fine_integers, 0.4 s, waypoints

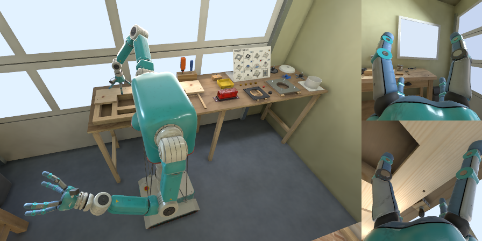R 201 -628 84, 3 -5 -100, -6 -100 5, 126, tips 0 -73 123, 95 0 110, 0 73 123, -95 0 110. L 515 279 296, 83 -24 51, -55 -52 65, 126, tips 0 73 123, 73 0 123, 0 -73 123, -73 0 123. Base. Camera 136 662 910, -24 -67 -70, -95 31 3
20130,-62850,8404,30935,-972,480,12610,0,-7305,12296,9483,0,10983,0,7273,12296,-9499,0,10973,51466,27881,29561,11615,3442,18003,12610,0,7273,12312,7280,0,12308,0,-7280,12308,-7280,0,12308,0,0,0

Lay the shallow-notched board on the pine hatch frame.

20361,-59135,14973,30110,1887,1048,12553,0,-7294,12302,9637,0,10826,0,7231,12305,-9615,0,10826,51460,27897,29557,11615,3445,18000,12610,0,7274,12311,7282,0,12307,0,-7282,12307,-7282,0,12307,0,-2,7
